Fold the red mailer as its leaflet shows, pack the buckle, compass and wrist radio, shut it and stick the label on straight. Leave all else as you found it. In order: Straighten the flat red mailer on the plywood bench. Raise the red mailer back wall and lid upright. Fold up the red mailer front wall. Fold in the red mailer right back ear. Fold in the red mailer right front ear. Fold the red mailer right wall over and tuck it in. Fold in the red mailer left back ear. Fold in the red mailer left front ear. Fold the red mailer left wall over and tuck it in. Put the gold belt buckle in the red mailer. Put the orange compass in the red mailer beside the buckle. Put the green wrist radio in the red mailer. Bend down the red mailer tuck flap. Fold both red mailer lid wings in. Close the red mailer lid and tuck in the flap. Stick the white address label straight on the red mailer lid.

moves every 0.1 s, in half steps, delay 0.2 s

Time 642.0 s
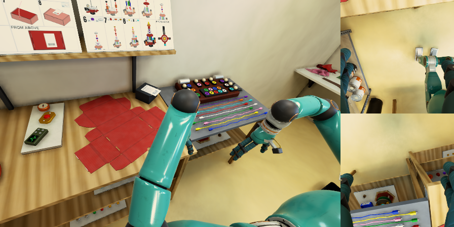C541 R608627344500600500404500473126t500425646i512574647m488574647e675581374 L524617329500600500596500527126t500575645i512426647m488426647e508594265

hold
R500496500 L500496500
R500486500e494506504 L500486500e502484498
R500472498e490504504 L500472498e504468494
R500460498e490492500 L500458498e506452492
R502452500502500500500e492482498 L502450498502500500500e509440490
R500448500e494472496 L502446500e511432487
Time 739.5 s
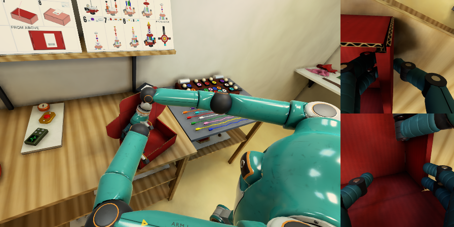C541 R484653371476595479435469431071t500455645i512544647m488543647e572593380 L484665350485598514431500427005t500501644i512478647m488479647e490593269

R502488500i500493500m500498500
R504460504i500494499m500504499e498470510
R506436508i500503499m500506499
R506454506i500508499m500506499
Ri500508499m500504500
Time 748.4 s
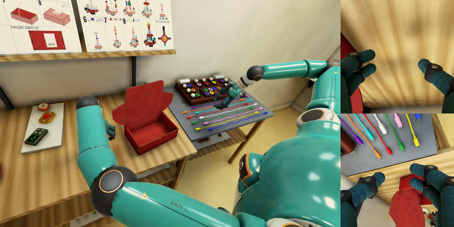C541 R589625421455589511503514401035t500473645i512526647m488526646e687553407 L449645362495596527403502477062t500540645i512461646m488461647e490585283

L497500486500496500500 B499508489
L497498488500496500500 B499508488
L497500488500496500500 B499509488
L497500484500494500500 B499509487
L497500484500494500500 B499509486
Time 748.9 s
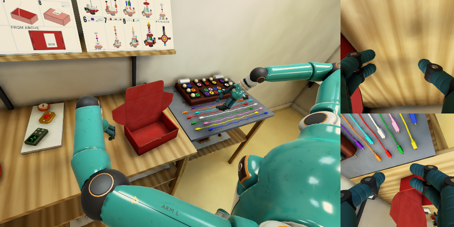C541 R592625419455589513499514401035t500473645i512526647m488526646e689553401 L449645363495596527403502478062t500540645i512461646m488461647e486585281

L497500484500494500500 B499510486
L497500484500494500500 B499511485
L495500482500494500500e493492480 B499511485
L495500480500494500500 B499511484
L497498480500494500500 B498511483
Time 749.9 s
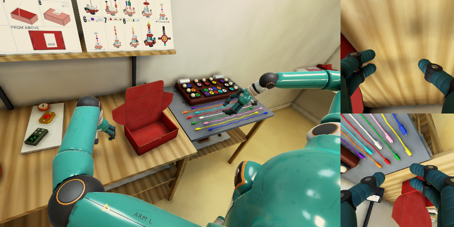C541 R600625412457589518488514402035t500473645i512526647m488526646e695553382 L449645363495596527403501477062t500540645i512461646m488461647e474584276

L497498478500492500500 B498514480
L495500476500492498500 B498514480
L495502474500492498500 B498515479
L497500476500492500500 B499515479
L497500478500492500500 B499515479
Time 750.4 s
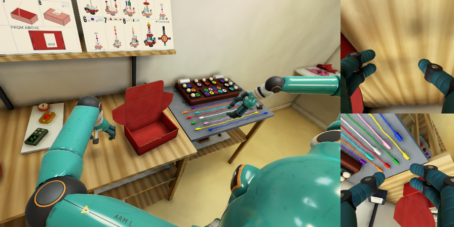C541 R605625407459589521480514403035t500473645i512526647m488526646e697553370 L449645363495596527403501477062t500540645i512461646m488461647e466583274

L495500476500492500500 B498515478
L495500474500492500500 B498516477
L495500472500492500500 B498516477
L495500472500490500500 B499516477
L495500474500490500500 B499516477
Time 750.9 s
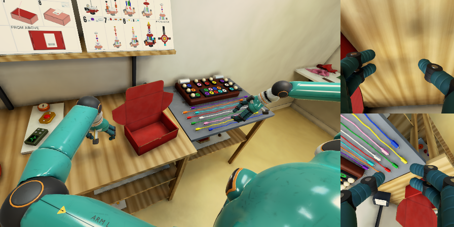C541 R609625400460589524472514405035t500473645i512526647m488526646e698553356 L449645363495596527402501478062t500540645i512461646m488461647e458583274

L495500474500490500500 B498517477
L495500472500492500500 B498517477
L495498472500492500500 B498517476
L495500472500490500500 B498517475
L497502474500490500500e493486476 B498517475
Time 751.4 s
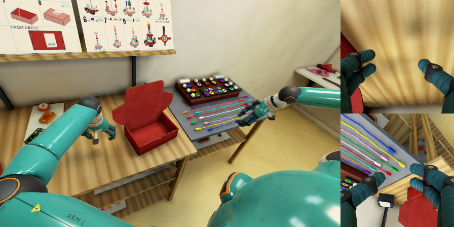C541 R614625393463589528464514408035t500473645i512526647m488526646e698553342 L449645363495596527403501478062t500540645i512461646m488461647e449581273

L495500472500490500500 B499517476
L495498472500490498500 B499517476
L495504470498490498500 B498517475
L495500472500490500500 B498518475
L495500470500490500500 B498518475
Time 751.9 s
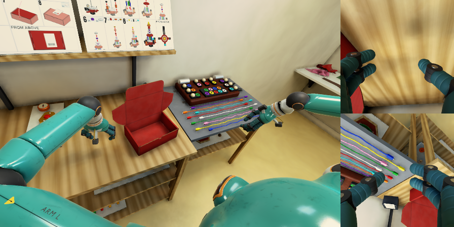C541 R618625386465589531456514411035t500473645i512526647m488526646e697553326 L449645363495596527403501478062t500540645i512461646m488461647e440578275

L495500470500490500500 B498518475
L497500472500490500500 B498517474
L495500472500490500500 B499517474
L495500472500490500500 B499518475
L495500472500490500500 B498518475
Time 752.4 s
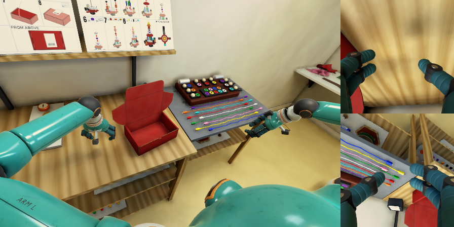C541 R621625377469589534447514416035t500473645i512526647m488526646e695553310 L449645363495596527403501478062t500540645i512461646m488461647e431576277

L495500470500490500500 B498518475
L495500470500490500500 B498518475
L495500472498490500500 B498517475
L495500472498490500500 B498517475
L495500472500492500500 B498517475
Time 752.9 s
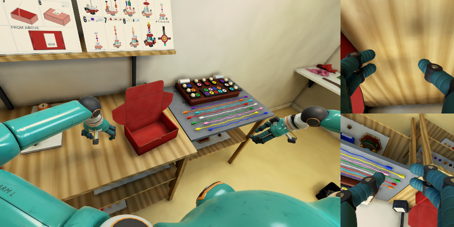C541 R624624369472589537440514421035t500473645i512526647m488526646e691553295 L449645363495596527403501478062t500540645i512461646m488461647e423574281

L495500472500492498500 B498517476
L495500472500490498500 B499517476
L497500472500490500500 B499517476
L495500474500490500500 B498517476
L495500474500490500500 B498517476
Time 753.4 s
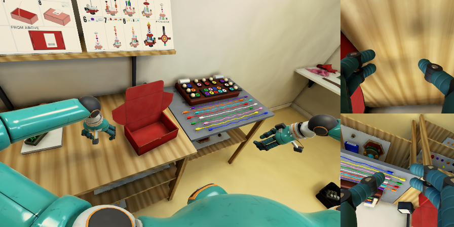C541 R626624360476589540433514427035t500473645i512526647m488526646e685553281 L449645363496596527402502478062t500540645i512461646m488461647e415571286

L495498472500492500500 B498517477
L497500474500492500500 B498516477
L495502474500490500500 B499516477
L495500474498490500500 B499516477
L495500476498492500500 B498515478
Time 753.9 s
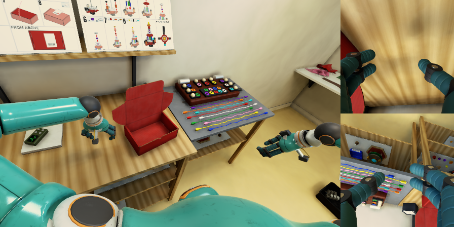C541 R626624351479589542426514434035t500473645i512526647m488526646e679553267 L449645364495596527402502478062t500540645i512461646m488461647e408568292

L495500476500492500500 B498515479
L497500474500492500500 B499515479
L495500476500492500500 B499515479
L495502478500492500500 B498514479
L497500476500492500500 B498514480
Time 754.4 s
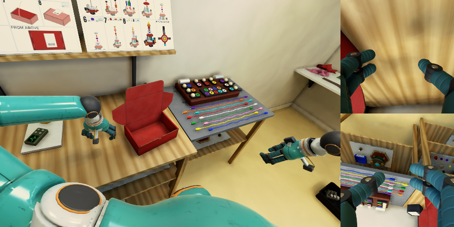C541 R626624344483589543421514440035t500473645i512526647m488526646e672553255 L449645364495596527402501478062t500540645i512461646m488461647e402565299

L497498476500492500500 B499514481
L497500478500492500500 B499513481
L495502482498492500500 B499513481
L497500480498494500500 B498513482
L497498478500494500500 B498512483
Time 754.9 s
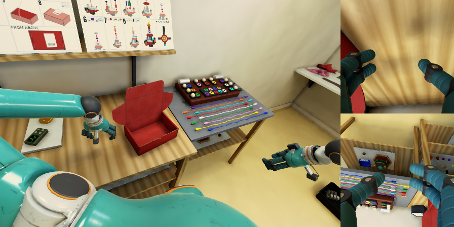C541 R626624337486589544417514446035t500473645i512526647m488526646e664553245 L450645364495596527402501478062t500540645i512461646m488461647e398563305

L495500480500494500500 B499512483
L495500482500494500500 B499512483
L497500484500494500500 B499511484
L497500482500494500500 B499510485
L497500482500494500500 B499510486
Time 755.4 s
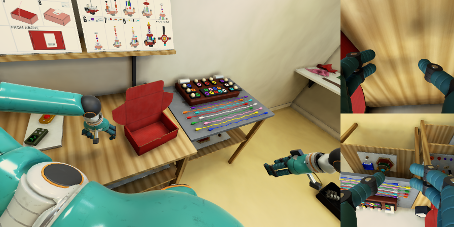C541 R625625330489589545413514452035t500473645i512526647m488526646e657553236 L450645364495596527402501479062t500540645i512461646m488461647e394560312

L497500484500494500500 B499510486
L497500486500494500500 B499509487
L497500486500494500500 B499509487
L497500486 B499508488
L497500486500496500500 B499508489
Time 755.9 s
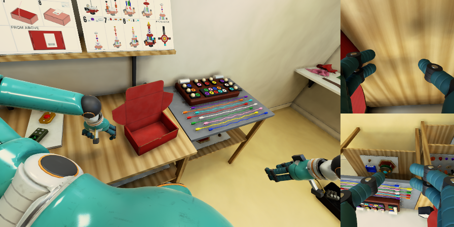C541 R624625326492589546411514457035t500473645i512526647m488526646e651553230 L450645364495596527402501479062t500540645i512461646m488461647e392559317

L497500488 B499508490
L498500490500496500500 B499507490
L498500490500496500500 B499506490
L500500490500496500500 B499506491
L500500490 B499506492
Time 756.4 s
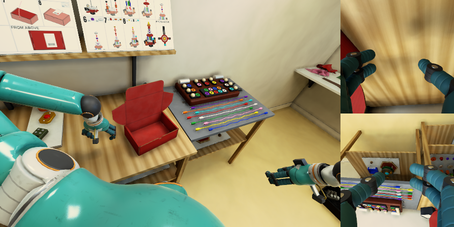C541 R623624322494589546409514461035t500473645i512526647m488526646e646553225 L450645364495596527402501479062t500540645i512461646m488461647e390558322

L498500492498498500500 B500505493
L498500494498496500500 B500504494
L500500496 B500504495
L500500494 B499503495
L498500494 B499503496
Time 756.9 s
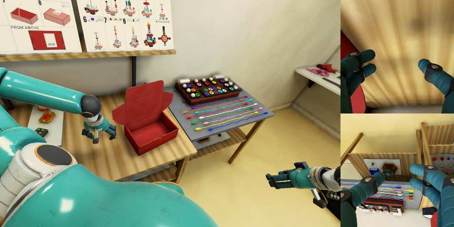C541 R622624319495589546408514463035t500473645i512526647m488526646e643553222 L450645364495596526402501479062t500540645i512461646m488461647e390557325

L500500496500498500500 B500502497
L500500498 B500502498
B500501498
L500498498
hold
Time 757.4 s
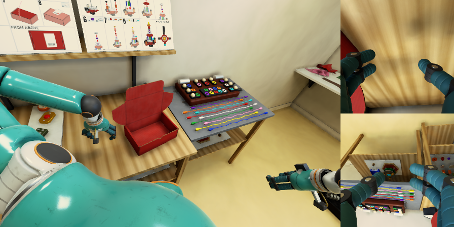C541 R622625318496589546408514465035t500473645i512526647m488526646e641553220 L450645364495596526402501479062t500540645i512461646m488461647e389557327

hold
hold
L453504512500506500500t500506500i500494500m500494500
L407508523500514498500t500514500i500486500m500486500
L387508526500516498500
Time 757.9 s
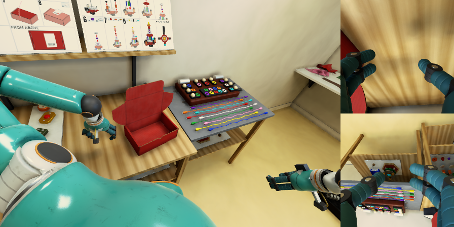C541 R622625317496589546407514465035t500473645i512526647m488526646e641553220 L450645364495596526402501479062t500540645i512461646m488461647e389557327

L387508526500516498500t500509500
L389508528500516500500i500497500
L389508528500518500500
L389508526500518500500e499488478
L389508528502518500500e493500484
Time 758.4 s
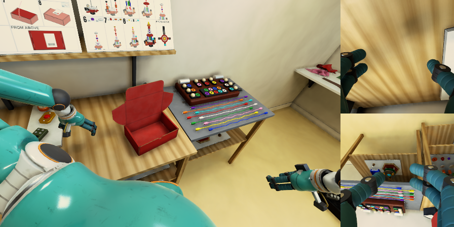C541 R622625317496589546407514465035t500473645i512526647m488526646e641553220 L422647371500596527400502492089t500554646i512447646m488447647e388541312

L389508528502518500500e492510492
L389508530500516500500e488520499
L393510531500516500500
L400510539502516500500
L412516550502512500500
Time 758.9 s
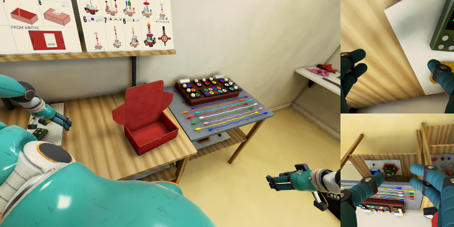C541 R622625317496589546407514465035t500473645i512526647m488526646e641554220 L392649378505596527400503508090t500554646i512447647m488447647e386542308

L427518566500508500500
L444520575
L460520574500502502500
L476512547
L491504516502500502500
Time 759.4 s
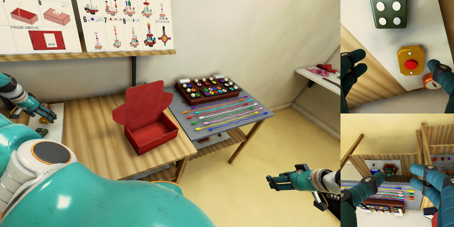C541 R622625317496589546407514465035t500473645i512526647m488526646e641554220 L370653393509596527402505517090t500554646i512447647m488447647e386555320

hold
hold
hold
hold
L498500502
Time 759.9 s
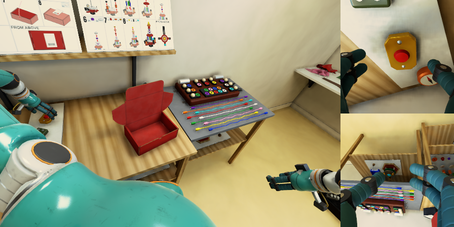C541 R622624317496589546407514465035t500473645i512526647m488526646e641553220 L367654399508596528402504517090t500554646i512447647m488447647e387559325

hold
hold
L500502500
hold
hold
L498514510500480500500t500493500i500505500m500504500
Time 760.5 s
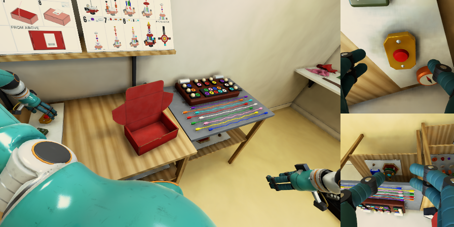C541 R622625317496589546407514465035t500473645i512526647m488526646e641554220 L367655399508596528402504517090t500554646i512447647m488447647e387559325

L499528520500462500500
L501532518500470500500i500505500m500505500
L498528508500488500500t500499500i500505500m500505500
L498528502i500505500m500505500
L500528502t500499500m500504500
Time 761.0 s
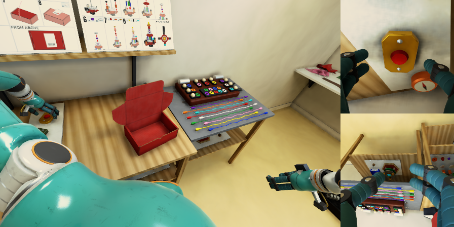C541 R622625318496589546407514465035t500473645i512526647m488526646e641554220 L366659402504596529400504499080t500548646i512451646m488450647e389562328

L500518502t500498500
Lt500499500
Lt500494500i500507501m500506500
Lt500488499i500512500m500510499
Lt500485499i500515500m500511499
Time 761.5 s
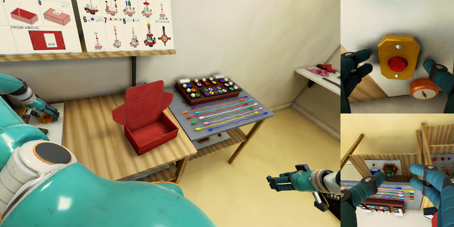C541 R622625317496589546407514465035t500473645i512526647m488526646e641554220 L366663403503596529400504498076t500547645i512454646m488455647e389565330

L502506502t500485499i500517499m500510499
L502500502t500486498i500519499m500509499
L498498502t500488498i500519499m500510499
L498498500t500488498m500513498
Lt500488498m500513498
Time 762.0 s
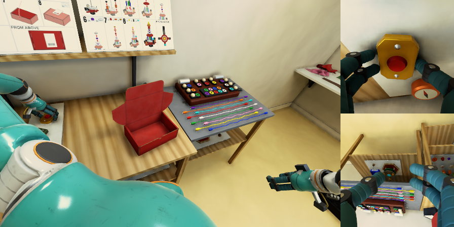C541 R622625317496589546407514465035t500473645i512526647m488526646e641554220 L367663403504596528400504498051t500534645i512464646m488467646e389565330

Lt500487498
Lt500486497
Li500510498
hold
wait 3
L503470488
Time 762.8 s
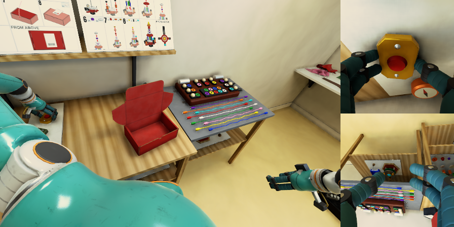C541 R622625317496589546407514465035t500473645i512526647m488526646e641553220 L366663403503596529400504498048t500533645i512467647m488470646e389565330

L510442469
L527442437t500486497i500513498m500508499
L548462410
L567474407496496498500
L586478420494494498500e495452438
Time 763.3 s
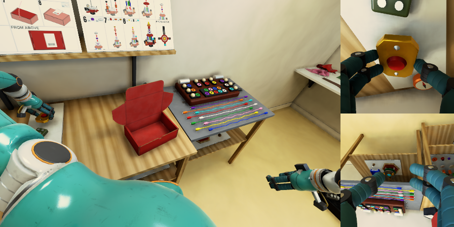C541 R622624318496589546407514465035t500473645i512526647m488526646e641553220 L371653393503596529400503498046t500532645i512466647m488472646e386555321

L603484439490492498500
L612486452488490499500
L614490458486488499500
L614490460488486499500
L614490462488486499500
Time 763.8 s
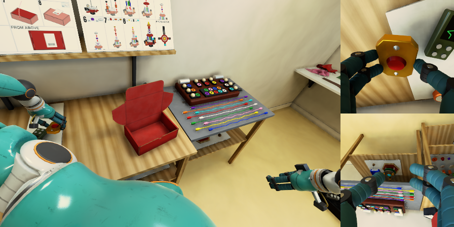C541 R622625317496589546407514465035t500473645i512526647m488526646e641553220 L396648375501598522400503491046t500532645i512466647m488472646e385543307

L614488462488486499500
L616488466488486499500
L619490472488484499500
L619490480490482498500
L620490488490480498500
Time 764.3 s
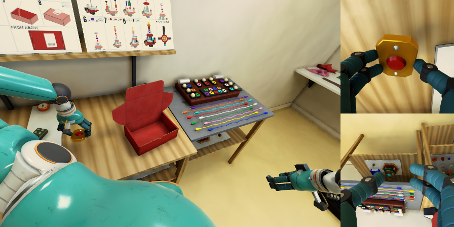C541 R622624317496589546407514465035t500473645i512526647m488526646e641553220 L428645365500599511402502478046t500532645i512466647m488472646e386544312

L620490496490478498500
L620490502492478498500e545570594
L621492512498478500500e563566597
L619492524504480502500
L616496534508484504500
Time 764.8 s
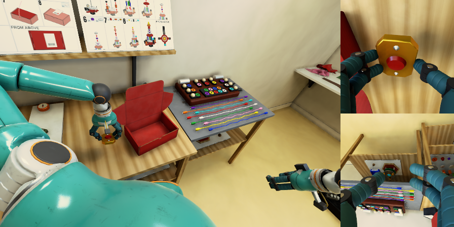C541 R622624318496589546407514465035t500473645i512526647m488526646e641554220 L460643363499600503408500460046t500532645i512466647m488472646e393561334

L614498544512486505500
L611500551516486505500
L611500553518488507500
L611500553518488507500e623522548
L607504553518488507500t500487497i500515497
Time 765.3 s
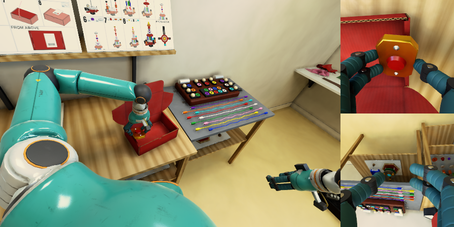C541 R622625318496589546407514465035t500473645i512526647m488526646e641554220 L491642375493599512415501447046t500532645i512466647m488472646e419576357

L586524548516490505500
L564542539512494503500
L533534522
L510512507504500500500
L498502500
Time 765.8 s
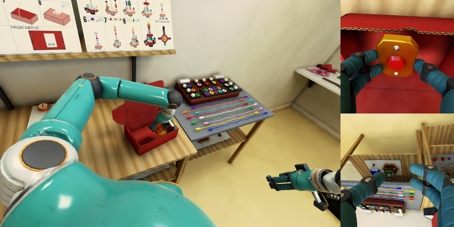C541 R622625317496589546407514465035t500473645i512526647m488526646e641553220 L514648388485596524420503440046t500532645i512466647m488472646e448583366

hold
hold
hold
L495518510
L489538521
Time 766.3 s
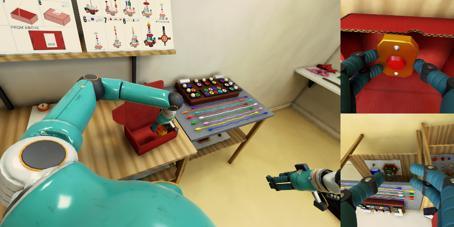C541 R622625317496589546407514465035t500473645i512526647m488526646e641553220 L514648388486596525420504440046t500532645i512466647m488472646e449584366

L491554514
L496558504
L500552500
L502542500
L500532500
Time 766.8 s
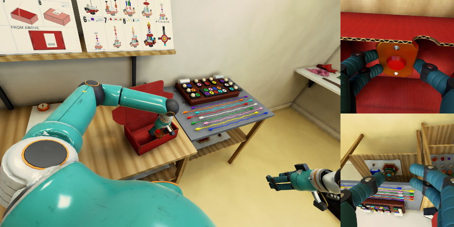C541 R622625318496589546407514465035t500473645i512526647m488526646e641553220 L512660391485596525420504440046t500532645i512466647m488472646e449590365

L500526498
L500514498
hold
L498506500
hold
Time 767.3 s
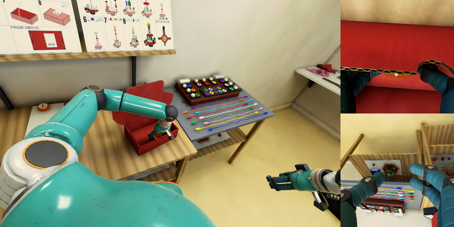C541 R622624317496589546407514465035t500473645i512526647m488526646e641553220 L513666391486596526420505440046t500532645i512466647m488472646e450594364

Lt500490498i500511497m500506499
L498504500t500497500i500503500m500502500
L500502500t500501500i500499500m500499500
L500500500t500502500i500497500m500497500
L500494500t500503500i500496500m500496501
L500470500t500503500i500496500m500494501e498476504
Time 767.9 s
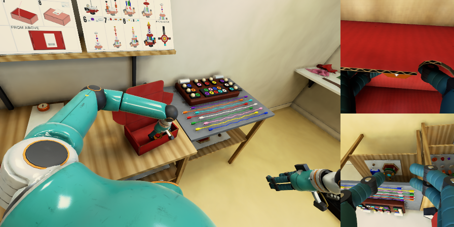C541 R622625317496589546407514465035t500473645i512526647m488526646e641554220 L513666391486596526420505440049t500534645i512465647m488472645e450594364

L500442500t500511500i500489500m500485501
L500416496t500517500i500484499m500480500
L493408488498500500500i500487499m500483500
L467418472494500496500
L432442453488500495500
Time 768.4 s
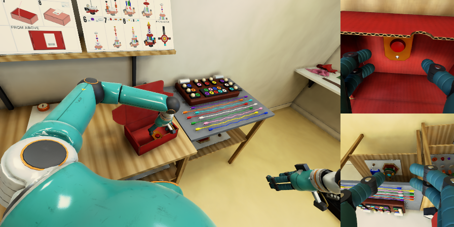C541 R622625317496589546407514465035t500473645i512526647m488526646e641553220 L513652390486596525420504440077t500548646i512452647m488455647e449587365

L407472445484500493500m500498500
L397492443482500491500e382472464
L391500441482500491500e379468452
L391500441482502491500e383462440
L389504445484502493500
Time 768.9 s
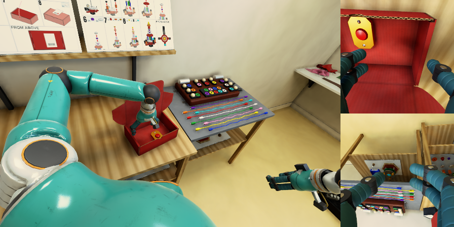C541 R622624318496589546408514465035t500473645i512526647m488526646e641553220 L492642377493599514420503440088t500553645i512448646m488448646e426578360

L388502454488500495500
L384506464492500496500
L383506476498502500500
L381508488504502504500
L380510496508502506500
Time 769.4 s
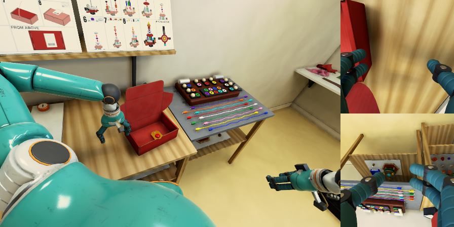C541 R622625318496589546407514465035t500473645i512526647m488526646e641553220 L461643364499600504420502441088t500553645i512448646m488448647e397565340

L378512506508502506500
L378512512508502506500
L381512520508500506500
L381510526508500506500e496468454
L383512530506500504500e496480466
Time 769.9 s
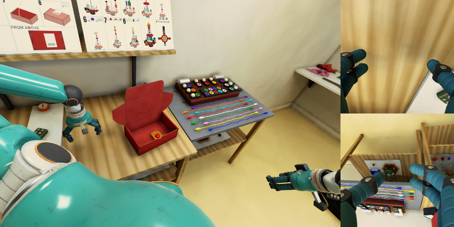C541 R622625317496589546407514465035t500473645i512526647m488526646e641553220 L428645364494599511418502442088t500553645i512448646m488448647e387547317

L383512532506502504500e497488478
L381512532506502506500
L383512532506502506500
L386512534506500504500
L390510538508500504500
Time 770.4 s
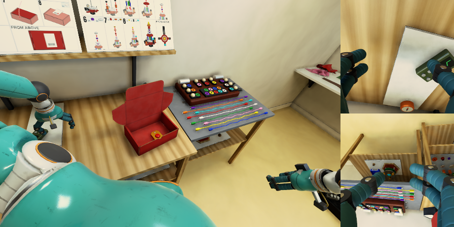C541 R622624317496589546408514465035t500473645i512526647m488526646e641553220 L396648372491598518418503443088t500553645i512448646m488448647e386542309

L400510551510502505500
L415512566510502507500
L434512577512500507500
L448510585512500507500
L456508588514500509500
